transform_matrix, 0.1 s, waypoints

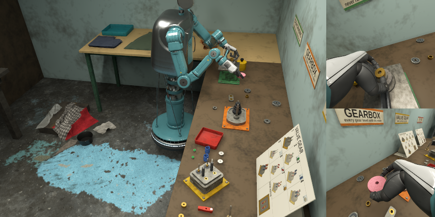R 518 -302 195, 63 31 -71, 43 -90 -1, 34, tips 15 13 124, 14 79 125, 6 45 62. L 453 -6 150, 11 -36 -92, -96 -29 0, 13, tips 17 -27 107, 17 -65 108, 6 -45 62. Base. Camera 458 -1973 1086, -23 78 -58, 97 24 -5
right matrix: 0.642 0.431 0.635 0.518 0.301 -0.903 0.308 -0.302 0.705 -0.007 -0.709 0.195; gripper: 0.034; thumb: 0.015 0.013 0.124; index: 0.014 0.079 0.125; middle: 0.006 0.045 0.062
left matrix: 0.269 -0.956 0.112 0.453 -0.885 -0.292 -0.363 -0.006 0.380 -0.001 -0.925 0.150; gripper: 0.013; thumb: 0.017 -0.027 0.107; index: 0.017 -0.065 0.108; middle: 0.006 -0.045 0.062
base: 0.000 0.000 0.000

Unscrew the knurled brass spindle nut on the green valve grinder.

right matrix: 0.638 0.425 0.642 0.517 0.298 -0.905 0.302 -0.302 0.710 -0.002 -0.704 0.195; gripper: 0.019; thumb: 0.017 0.032 0.121; index: 0.017 0.059 0.121; middle: 0.006 0.045 0.063
left matrix: 0.319 -0.940 0.118 0.453 -0.881 -0.341 -0.328 -0.008 0.349 0.001 -0.937 0.150; gripper: 0.000; thumb: 0.018 -0.036 0.103; index: 0.020 -0.053 0.103
base: 0.000 -0.001 0.000
